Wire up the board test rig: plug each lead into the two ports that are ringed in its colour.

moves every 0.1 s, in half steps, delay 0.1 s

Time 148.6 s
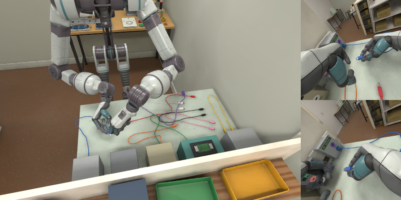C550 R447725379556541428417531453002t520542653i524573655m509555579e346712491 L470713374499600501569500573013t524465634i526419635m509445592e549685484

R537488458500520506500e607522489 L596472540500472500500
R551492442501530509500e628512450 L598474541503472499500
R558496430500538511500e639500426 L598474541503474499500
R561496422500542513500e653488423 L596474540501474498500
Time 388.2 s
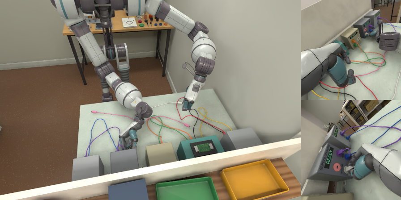C550 R482727347521527406407534489000t517544652i528574656m509556578e427707487 L558697405487599503523500597012t524465634i526419635m509446592e590655540

R500502500e491502495
R502502501e491502495
Re493502495
Rt505515495i500480492m500499503
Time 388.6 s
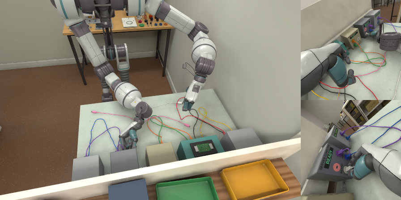C550 R482728347521527406407534489000t518544653i528574656m509556578e426707487 L558697405487599503523500597012t524465634i526419635m509446592e590655540

Rt504502499i498494497m500500507
Rt503493501i497505499m500499512
Rt504492500i497507499m500500511
Rt504492501i498507500m500500509
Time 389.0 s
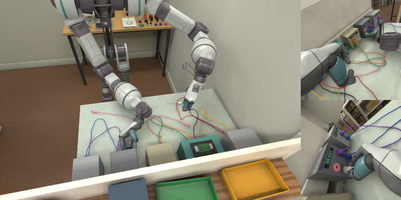C550 R482728347521527406407534488005t520540653i525576655m509554587e426707487 L558697405487599503523500597012t524465634i526419635m509446592e590655540

Rt501496500i497505500m500501506
Rt500499500i499501500m500500505
Rt499501500
hold
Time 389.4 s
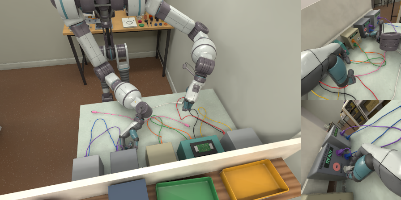C550 R483728347522527406407534488013t522535653i523581655m509554596e426707487 L558697405487599503523500597012t524465634i526419635m509446592e590655540

Ri500499500
hold
Rm500500499
hold
R497490507t500499500i500501500e493504502 L503510497500502500500
R493472523m500500498e476512506 L511530489500508500500
R490456537500496500500e453520506 L520554482500514500500
R488444544502490501500e426526498 L526570476500520500500
